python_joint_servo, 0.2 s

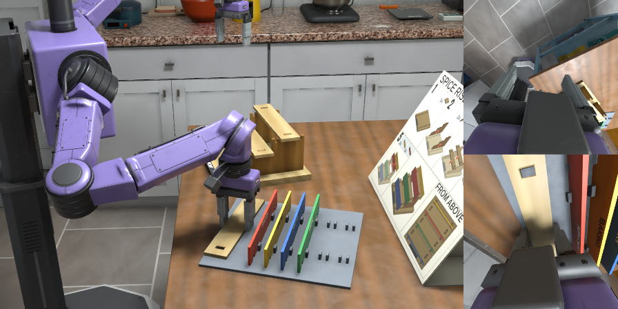R joints 137 125 49 121 -65 -129 2, 312 -506 21, 0 0 -100, 74 -67 0, 48. L joints 126 29 60 72 87 110 -151, 584 193 241, 0 0 -100, 50 -87 0, 94. Torso joints 693. Base. Camera -86 -1545 689, 32 85 -41, 93 -36 -2
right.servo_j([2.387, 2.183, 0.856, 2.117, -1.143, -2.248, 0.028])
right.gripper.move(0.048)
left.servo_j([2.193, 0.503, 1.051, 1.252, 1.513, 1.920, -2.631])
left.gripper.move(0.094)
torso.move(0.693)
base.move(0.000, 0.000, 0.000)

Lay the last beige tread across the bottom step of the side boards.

right.servo_j([2.369, 2.166, 0.891, 2.124, -1.103, -2.265, 0.051])
right.gripper.move(0.038)
left.servo_j([2.193, 0.504, 1.051, 1.253, 1.513, 1.920, -2.631])
